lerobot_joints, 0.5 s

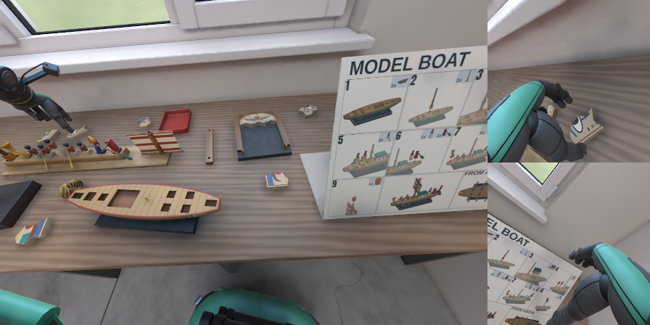R joints 85 100 -11 130 93 -86 33, 419 -341 348, 33 -11 -94, 94 1 33, 96, tips 15 -12 123, 21 106 124, 4 106 125, -13 107 122, -28 104 102. L joints 122 77 -107 56 72 -58 41, 564 721 49, 0 0 -100, -58 -82 0, 68, tips 15 -6 124, 24 -88 125, 7 -88 125, -10 -41 65, -22 -39 60. Torso joints 105. Base. Camera 227 17 364, 61 16 -77, 18 -98 -6
{"right_j1.pos": 85.1, "right_j2.pos": 100.0, "right_j3.pos": -10.7, "right_j4.pos": 129.5, "right_j5.pos": 93.3, "right_j6.pos": -85.9, "right_j7.pos": 33.2, "right_grip.pos": 100, "right_thumb_x.pos": 15.0, "right_thumb_y.pos": -12.1, "right_thumb_z.pos": 123.1, "right_index_x.pos": 21.1, "right_index_y.pos": 105.7, "right_index_z.pos": 124.2, "right_middle_x.pos": 4.0, "right_middle_y.pos": 106.3, "right_middle_z.pos": 125.3, "right_ring_x.pos": -12.5, "right_ring_y.pos": 106.7, "right_ring_z.pos": 121.6, "right_little_x.pos": -28.1, "right_little_y.pos": 104.4, "right_little_z.pos": 102.2, "left_j1.pos": 121.7, "left_j2.pos": 76.7, "left_j3.pos": -106.9, "left_j4.pos": 56.0, "left_j5.pos": 72.1, "left_j6.pos": -58.2, "left_j7.pos": 40.5, "left_grip.pos": 70, "left_thumb_x.pos": 15.0, "left_thumb_y.pos": -5.7, "left_thumb_z.pos": 124.2, "left_index_x.pos": 23.9, "left_index_y.pos": -88.1, "left_index_z.pos": 125.3, "left_middle_x.pos": 6.5, "left_middle_y.pos": -88.3, "left_middle_z.pos": 125.5, "left_ring_x.pos": -9.7, "left_ring_y.pos": -40.6, "left_ring_z.pos": 65.4, "left_little_x.pos": -21.5, "left_little_y.pos": -38.8, "left_little_z.pos": 59.7, "t1.pos": 105.3, "forward.pos": 0.0, "left.pos": 0.0, "turn_left.pos": 0.0}

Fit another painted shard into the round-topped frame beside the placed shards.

{"right_j1.pos": 85.1, "right_j2.pos": 100.0, "right_j3.pos": -10.8, "right_j4.pos": 129.5, "right_j5.pos": 93.3, "right_j6.pos": -85.9, "right_j7.pos": 33.2, "right_grip.pos": 100, "right_thumb_x.pos": 14.9, "right_thumb_y.pos": -12.0, "right_thumb_z.pos": 123.1, "right_index_x.pos": 21.1, "right_index_y.pos": 105.6, "right_index_z.pos": 124.2, "right_middle_x.pos": 3.9, "right_middle_y.pos": 106.3, "right_middle_z.pos": 125.3, "right_ring_x.pos": -12.6, "right_ring_y.pos": 106.7, "right_ring_z.pos": 121.6, "right_little_x.pos": -28.1, "right_little_y.pos": 104.3, "right_little_z.pos": 102.2, "left_j1.pos": 121.2, "left_j2.pos": 77.4, "left_j3.pos": -107.0, "left_j4.pos": 57.4, "left_j5.pos": 71.2, "left_j6.pos": -57.6, "left_j7.pos": 42.2, "left_grip.pos": 71, "left_thumb_x.pos": 15.1, "left_thumb_y.pos": -5.3, "left_thumb_z.pos": 124.2, "left_index_x.pos": 23.9, "left_index_y.pos": -88.2, "left_index_z.pos": 125.3, "left_middle_x.pos": 6.5, "left_middle_y.pos": -88.8, "left_middle_z.pos": 125.5, "left_ring_x.pos": -9.7, "left_ring_y.pos": -40.6, "left_ring_z.pos": 65.3, "left_little_x.pos": -21.1, "left_little_y.pos": -39.0, "left_little_z.pos": 59.1, "t1.pos": 105.5, "forward.pos": -0.1, "left.pos": -0.1, "turn_left.pos": 0.0}
